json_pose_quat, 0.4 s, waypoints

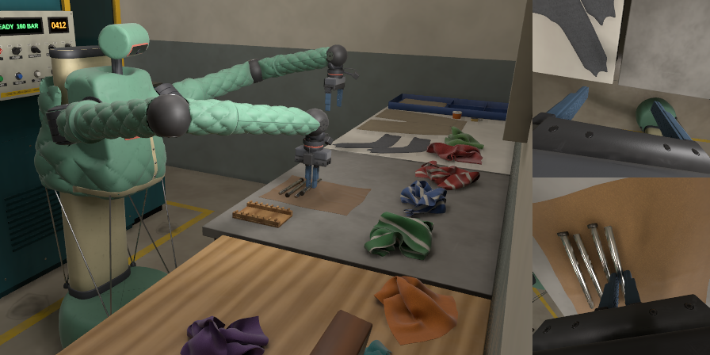R 812 111 835, 0 0 -100, 100 4 0, 11. L 652 646 996, 0 0 -100, 0 -100 0, 110. Base. Camera 1479 -1346 1393, -47 82 -32, 86 51 2
{"right": {"position": [0.812, 0.111, 0.835], "rotation": [0.003, -0.692, -0.722, 0.000], "gripper": 0.011}, "left": {"position": [0.652, 0.646, 0.996], "rotation": [0.000, 1.000, 0.000, -0.001], "gripper": 0.110}, "base": [0.000, 0.000, 0.000]}

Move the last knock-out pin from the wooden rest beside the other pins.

{"right": {"position": [0.812, 0.111, 0.817], "rotation": [0.002, -0.694, -0.720, 0.000], "gripper": 0.007}, "left": {"rotation": [0.000, 1.000, 0.000, 0.000]}}
